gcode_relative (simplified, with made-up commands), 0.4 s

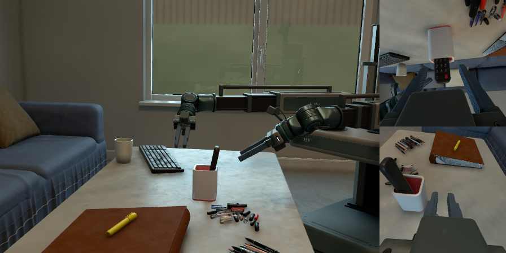R 733 -321 614, 62 59 -52, 70 -72 1, 18. L 644 -101 606, 53 -64 -55, 77 64 0, 62. Camera 1614 821 928, -62 -77 -17, -78 63 2

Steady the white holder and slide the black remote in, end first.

M2
